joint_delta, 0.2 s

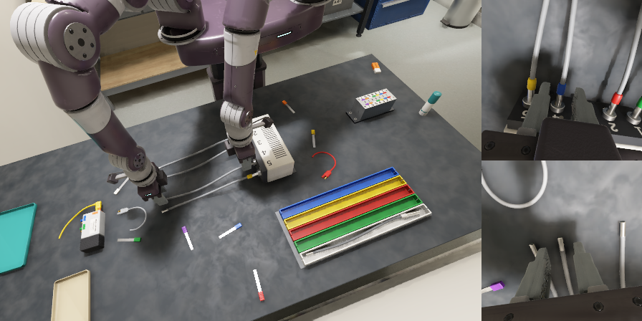R joints 40 65 18 95 1 1 -127, 329 -414 35, 0 0 -100, -100 8 0, 32. L joints -50 64 18 81 1 19 -41, 330 -134 69, -1 1 -100, -100 0 1, 32. Torso joints 906. Base. Camera 737 -226 715, -54 11 -84, 33 94 -9

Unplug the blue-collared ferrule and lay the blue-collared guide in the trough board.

R500528506474502489499500 L499528503480500486501500 B500500500
